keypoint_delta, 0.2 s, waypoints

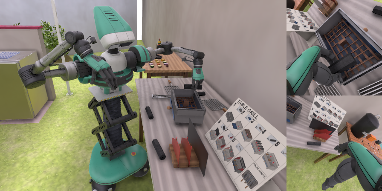R -170 324 742, 1 100 0, 95 -1 -32, 96, tips 15 -12 123, 21 106 124, 4 106 125, -13 107 122, -28 104 102. L 373 528 1199, 2 97 26, 7 -26 96, 27, tips 16 -25 124, 24 -66 125, 7 -66 125, -10 -43 56, -22 -41 51. Base. Camera 709, 1 45 89, 100 -2 0

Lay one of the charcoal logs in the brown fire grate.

R500500500500500500500500500 L465508496496505485500497513t505462484i497520493m499519492r500500500l501501501
